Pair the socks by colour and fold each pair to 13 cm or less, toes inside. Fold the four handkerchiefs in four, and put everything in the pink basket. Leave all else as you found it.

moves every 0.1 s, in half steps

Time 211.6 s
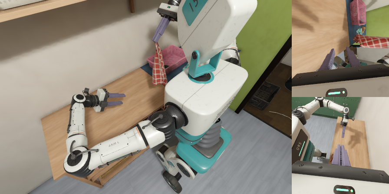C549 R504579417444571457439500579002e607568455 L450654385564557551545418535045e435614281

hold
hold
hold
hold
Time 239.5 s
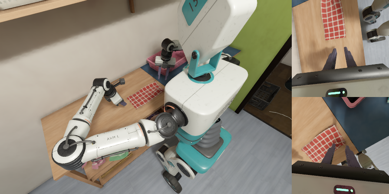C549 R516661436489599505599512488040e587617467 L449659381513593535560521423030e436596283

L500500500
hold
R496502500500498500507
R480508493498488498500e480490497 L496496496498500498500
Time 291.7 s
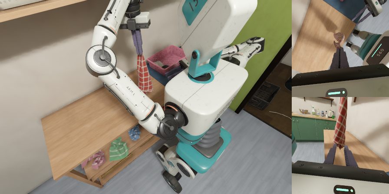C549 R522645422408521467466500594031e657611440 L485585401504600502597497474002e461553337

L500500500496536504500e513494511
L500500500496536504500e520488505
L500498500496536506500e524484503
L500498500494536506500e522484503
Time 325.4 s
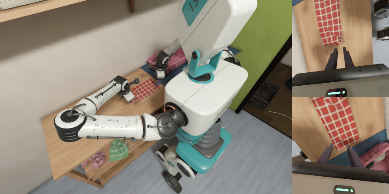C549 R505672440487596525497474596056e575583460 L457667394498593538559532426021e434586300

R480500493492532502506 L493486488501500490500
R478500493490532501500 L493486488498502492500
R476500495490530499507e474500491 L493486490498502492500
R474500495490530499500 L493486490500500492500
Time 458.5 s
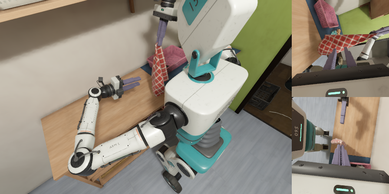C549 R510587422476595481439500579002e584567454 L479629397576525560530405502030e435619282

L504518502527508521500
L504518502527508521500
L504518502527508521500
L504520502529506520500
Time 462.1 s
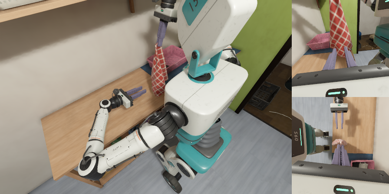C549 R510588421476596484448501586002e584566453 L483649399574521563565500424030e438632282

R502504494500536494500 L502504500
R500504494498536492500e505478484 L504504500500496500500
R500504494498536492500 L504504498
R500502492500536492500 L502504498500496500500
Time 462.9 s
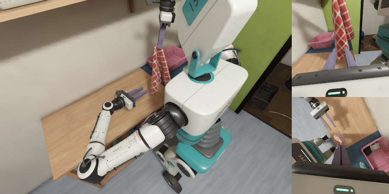C549 R511589418482598497505504600002e584558447 L485651399571521568569500428030e439631279

R500504496498536492500 L502504500
R500502496500536492500 L504504498500496500500
R500502496500536494500 L504504500500496500500
R500502496500536494500 L502502500500496500500
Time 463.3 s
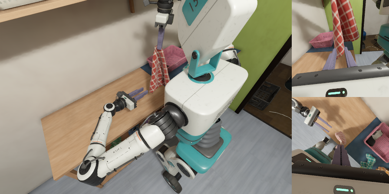C549 R511590417487599500533504594002e583555443 L485651399569521570571500430030e440630277

R500502498500536494500 L504502500500496500500
R500502498500536492500 L504504498
R500500498500536492500 L504504498500498500500
R500500500500536492500 L502502500500496500500
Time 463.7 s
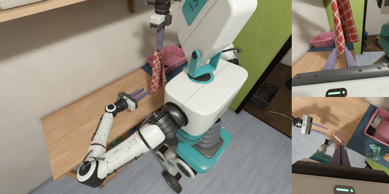C549 R511590417493600503558501582002e580552439 L486652399567521571573500432030e440630276

R500500500498536494500 L502502500500496500500
R500500500496536496500e499488486 L504502500500496500500
R500500500496536498500 L504504500500496500500
R500500500496536500500 L504504500
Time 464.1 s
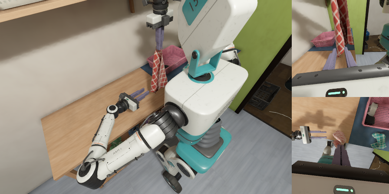C549 R511590417497600502578501563002e579550436 L487653399565521573575500434030e441629275

R500500500494536500500 L504502500500498500500
R500500502494536500500 L504502500500496500500
R502500502494538500500 L504502500500496500500
R502500502496538500500 L504502500500496500500
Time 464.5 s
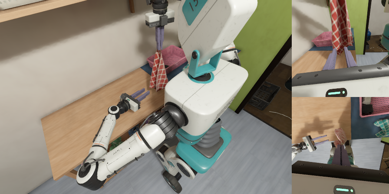C549 R511591417497600499593503538002e581549436 L488653399563521575577500436030e441629274

R500500504494536500500 L504504500
R500498504494536500500 L504504500500498500500
R500498504494538500500 L504502500500496500500
R500500502496538500500 L504502498
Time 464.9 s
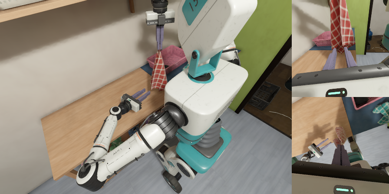C549 R511590418497600495599504510002e582548435 L489654399561521577578500438030e441629274

R500500504496536500500 L504502500500498500500
R500500504494536500500 L504502500500496500500
R500500504494536500500e510494493 L504502500
R500500504494536500500 L504502500500498500500
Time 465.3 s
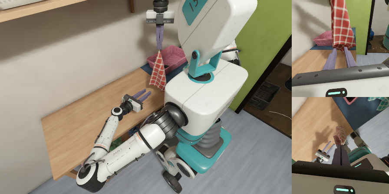C549 R511590419495600492598503482002e584547434 L490654399559521578579500439030e441628273

R500498504494536498500 L504502500500496500500
R500498508496538498500 L504502500
R500498506496538500500 L506502500500498500500
R500500506494536500500 L504502500500496500500
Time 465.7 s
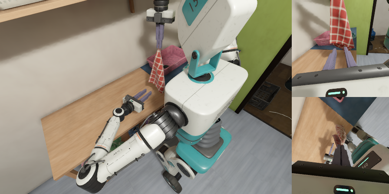C549 R511590420493599490589501455002e586546433 L491655399557521579581500441030e442628272

R502500508494534500500 L504502502
R500500506498522500500
L502498500
R500500500500500500500
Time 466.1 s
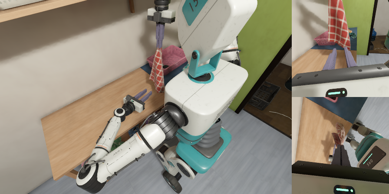C549 R511590421492599489583500444002e587546433 L491655399557521580582500442030e442628272

hold
hold
hold
hold
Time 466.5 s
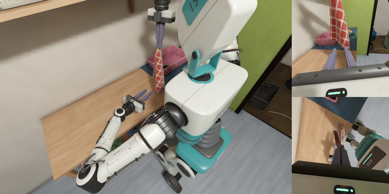C549 R511590421492599489583500444002e587546433 L491655399557521580582500442030e442628272

hold
hold
hold
hold
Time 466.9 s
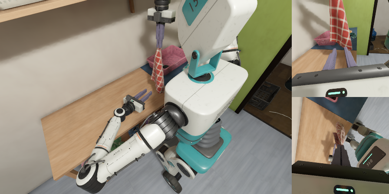C549 R511590421492599489583500444002e587546433 L491655399557521580582500442030e442628272

hold
hold
hold
hold
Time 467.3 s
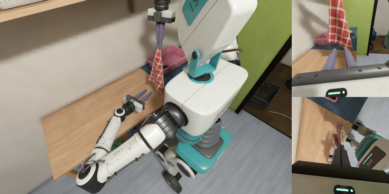C549 R511590421492599489583500444002e587546433 L491655399557521580582500442030e442628272

hold
hold
hold
hold
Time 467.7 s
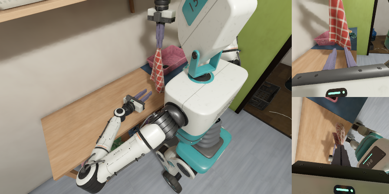C549 R511590421492599489583500444002e587546433 L491655399557521580582500442030e442628272

hold
hold
hold
hold
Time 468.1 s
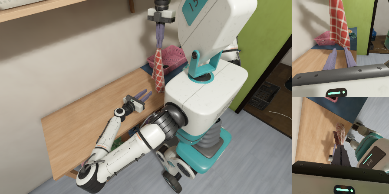C549 R511590421492599489583500444002e587546433 L491655399557521580582500442030e442628272

hold
hold
hold
hold
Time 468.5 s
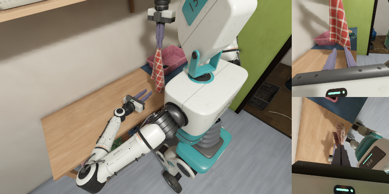C549 R511590421492599489583500444002e587546433 L491655399557521580582500442030e442628272

hold
hold
hold
hold
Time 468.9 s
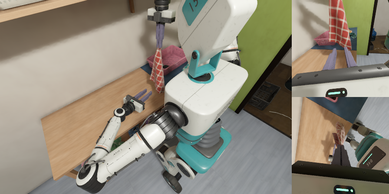C549 R511590421492599489583500444002e587546433 L491655399557521580582500442030e442628272

R500500498502488500500 L498500500500504500500
R500500498502478500500 L496498500500508500500
R500500498502474500500 L494498500500510500500
R502500498504472500500 L494498498500512500500
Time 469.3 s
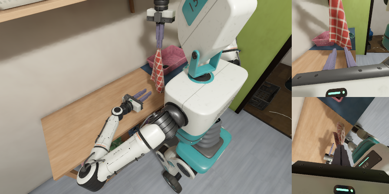C549 R511590421494599489591501458002e586547434 L490655399561521576578500437030e441629273

R502500498504472500500 L496498498500512500500
R500500498504472500500 L496498498500510500500
R500500500502474498500 L494498500500510500500e493502514
R502500498502474498500 L492498500500512500500
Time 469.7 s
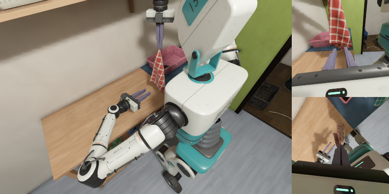C549 R511590420496599490597501478002e584548435 L489654399568521571572500431030e440631276

R502500498504472500500e498498500 L492498498500512500500
R502502498504472500500 L494498498500510500500
R502500498504474500500 L494498498500510500500
R500500498502474500500 L492498500500510500500
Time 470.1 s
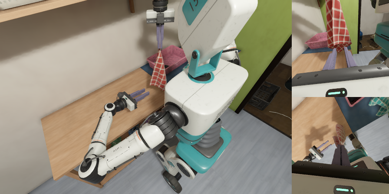C549 R511590420498600493600502498002e583548435 L488654398573521565566500425030e439632279

R500500498502472500500 L492496500500512500500
R502502498504472500500 L492496498500512500500
R502500498504472500500 L492498498500510500500
R502500498502474500500 L494498498500510500500
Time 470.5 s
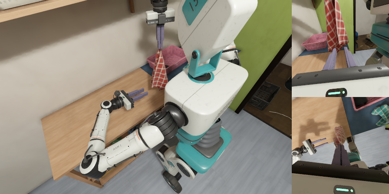C549 R512590419499600495598502520002e582549436 L486653398579521558559500420030e438634283

R502500498502474500500 L494498498500512500500
R502502498504472500500 L494498498500512500500
R500500498504472500500 L494496500500510500500
R500500498502474500500 L494498500500510500500
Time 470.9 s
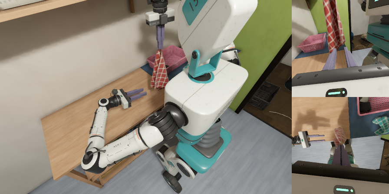C549 R512590419500600497592501540002e581550437 L484652397583521551552500415030e437636288

R502500498502474500500 L494498500500510500500
R502500500504472500500 L494498500500510500500
R502500500504472500500 L496498498500512500500
R500500498502476500500 L496500498500510500500
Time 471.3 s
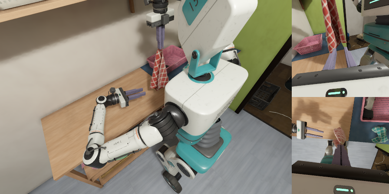C549 R512590419500600500582500558002e580551438 L483652397587520544545500411030e436637293

R500500498502486500500 L498500500500506500500
hold
R500500500500498500500
hold
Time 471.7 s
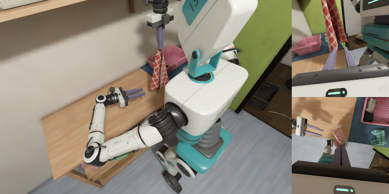C549 R512590419500600500579500562002e579551438 L483652397588520542543500410030e436638294

hold
hold
hold
hold
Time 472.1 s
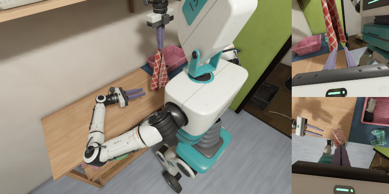C549 R512590419500600500579500561002e579551438 L483652397588520543543500410030e436638294

hold
hold
hold
hold
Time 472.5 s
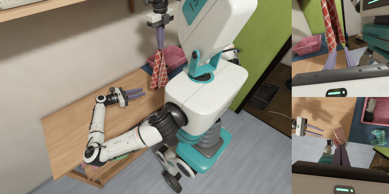C549 R512590419500600500579500561002e579551438 L483652397588520543543500410030e436638294

hold
hold
hold
hold
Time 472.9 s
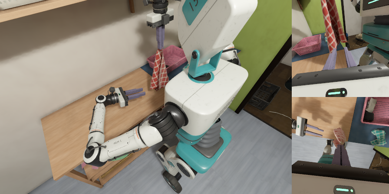C549 R512590419500600500579500561002e579551438 L483652397588520543544500410030e436638294

hold
hold
hold
hold
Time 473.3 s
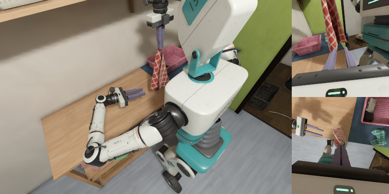C549 R512590419500600500579500561002e579551438 L483652397588520543544500410030e436638294

hold
hold
hold
L525498491500486500500
L549494483502472498503
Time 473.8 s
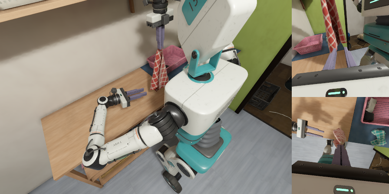C549 R512591419500600500579500561002e579551438 L485652397586521546547500412030e437637291

L555494479502468498500
L551496485502468498504
L544498494502468498500
L542500498502470498500
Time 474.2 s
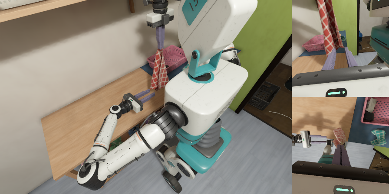C549 R512590419500600500579500561002e579551438 L498651393571518568570501428034e441630274

L538500504500470498500
L533500512500470498500
L529502522502480498500
L528504530e482514537
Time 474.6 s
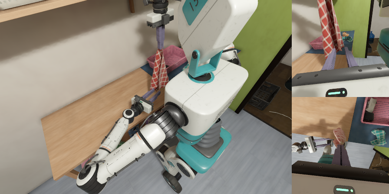C549 R512590419500600500579500561002e579551438 L505651397558517580581500441034e442628271

L528506534500500500500e473510553
L526508533
L521508527
L513506519
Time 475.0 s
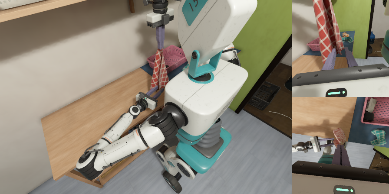C549 R512590419500600500579500561002e579551438 L511653403558517580581500441034e437630283

L506504508
hold
hold
L500500500500500500490
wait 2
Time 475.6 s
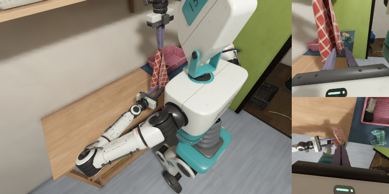C549 R512590419500600500579500561002e579551438 L511653404558517580581500441034e436629285

hold
hold
hold
L500500500500500500489
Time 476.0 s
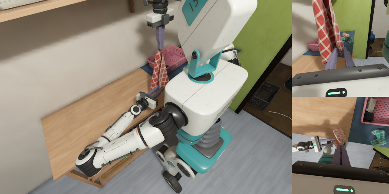C549 R512590419500600500579500561002e579551438 L511653404558517580581500441024e436629285

hold
L500500500500500500493
L500500500500500500487
hold
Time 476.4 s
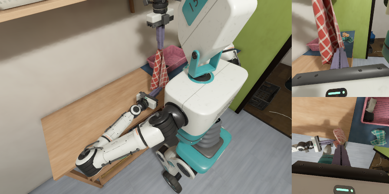C549 R512590419500600500579500561002e579551438 L511653404558517580581500441002e436629285

hold
hold
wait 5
R494502496498512502500e506494494 L473496483489504509500
R489504489494524506500 L446490467479508519500
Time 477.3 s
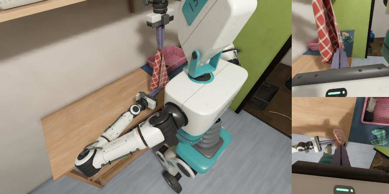C549 R512591419500600499581501559002e580551437 L509653403558521578580500440002e436626284

R489506487494528506500 L438486463475510521500
R488508491494528506500 L440486465475510521500
R488512491492528506500 L442482467475508521500
R491512489492528508500 L444478467475508521500
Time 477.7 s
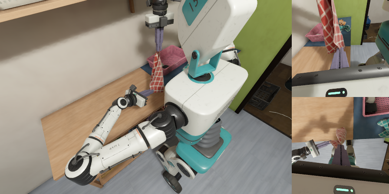C549 R509593416495600495592507540002e581550438 L495649394558544568576501435002e437615276

R492512492492530508500 L446478467475510521500
R492512492492530506500 L448476467477510521500
R492516492492528506500 L448474469477508521500
R495518490490526505500 L450470469477508521500
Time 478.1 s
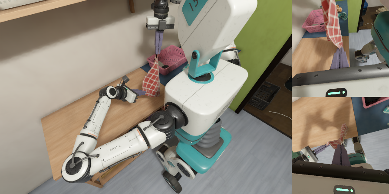C549 R507596414488599491597513518002e585551439 L483644387553564555572501430002e437610276

R497522490488528505500 L451464471479508523500
R497526490488528505500 L451462471479508523500
R499526490488528505500 L453460471479508523500
R501526490488526505500 L455458474479508523500
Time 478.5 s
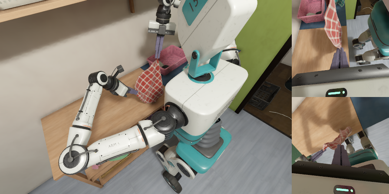C549 R507601412481597485598518495002e590552442 L472635380544580541568501426002e434606283

R501528490488526505500 L459458476479508523500e488464545
R500528492488528503500 L463458476479506523500
R502528494488526503500 L465460474481506521500
R502528494486522503500 L469462476483504519500
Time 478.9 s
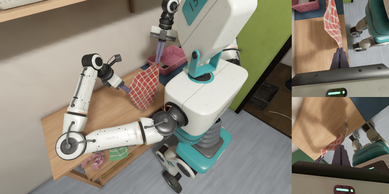C549 R507607410475595481594520474002e595554444 L464626375531592526564500423002e432599292

R500528496486520503500e524508507 L471464478485504517500
R500530496488520503500e524506505 L473464479485504517500
R502530496488520503500 L475464481485504517500
R502528498488520503500 L479466483487502517500e505464522
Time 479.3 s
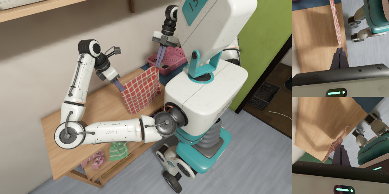C549 R507614409469592475589519457002e601556446 L458618370519597514562500421002e432592298

R502518500492512502500 L486480491491502512500e506472508
R502506498498504500500 L494494496
L498500498
R500500500
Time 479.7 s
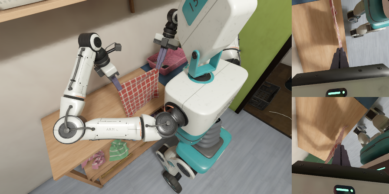C549 R507616409466590474586518452002e602557447 L456615369514598510561500421002e433589300

hold
hold
hold
hold
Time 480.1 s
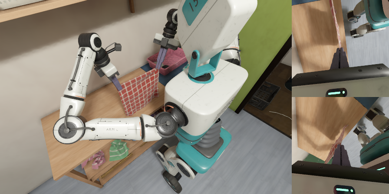C549 R507616409466591474586518452002e602557447 L456615369514598511561500421002e433589299

hold
hold
hold
hold
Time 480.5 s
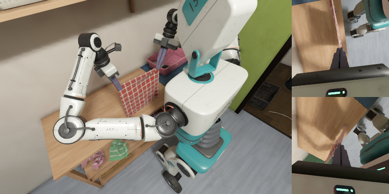C549 R507616409467591474586518452002e602557447 L456615369514598511561500421002e433589299

hold
hold
hold
hold
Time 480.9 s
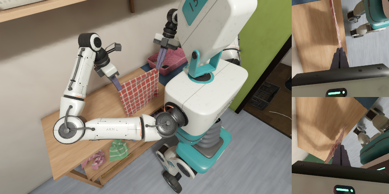C549 R507616409467591474586518452002e602557447 L456615369514598511561500421002e433589299

hold
hold
hold
hold
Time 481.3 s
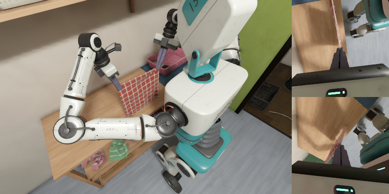C549 R507616409467591474586518452002e602557447 L456615369514598511561500421002e433589299

hold
hold
hold
hold
hold
